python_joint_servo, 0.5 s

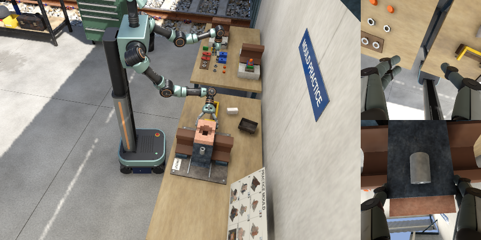R joints 30 -4 57 -60 -99 11, 538 -394 199, -15 -83 -54, 98 -19 2, 123, tips 0 -70 146, 12 69 147, -12 71 147. L joints 55 5 52 3 -107 94, 665 280 308, 0 0 -100, 12 -99 0, 80, tips 0 49 146, 12 -48 147, -12 -48 147. Torso joints 861. Base. Camera 305 -1534 1469, 3 68 -73, 100 -2 2
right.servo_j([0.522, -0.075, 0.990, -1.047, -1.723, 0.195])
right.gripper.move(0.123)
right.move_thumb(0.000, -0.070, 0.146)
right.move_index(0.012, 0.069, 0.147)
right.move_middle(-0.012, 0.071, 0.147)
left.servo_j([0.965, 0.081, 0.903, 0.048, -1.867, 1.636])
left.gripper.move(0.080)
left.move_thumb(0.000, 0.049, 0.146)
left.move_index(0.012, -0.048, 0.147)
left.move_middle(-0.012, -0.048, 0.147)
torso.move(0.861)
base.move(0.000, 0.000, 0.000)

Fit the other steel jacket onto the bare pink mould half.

right.servo_j([0.521, -0.074, 0.989, -1.045, -1.722, 0.197])
right.gripper.move(0.126)
right.move_thumb(0.000, -0.072, 0.146)
right.move_index(0.012, 0.072, 0.147)
right.move_middle(-0.012, 0.074, 0.147)
left.servo_j([0.964, 0.081, 0.906, 0.049, -1.868, 1.636])
left.gripper.move(0.081)
left.move_index(0.012, -0.049, 0.147)
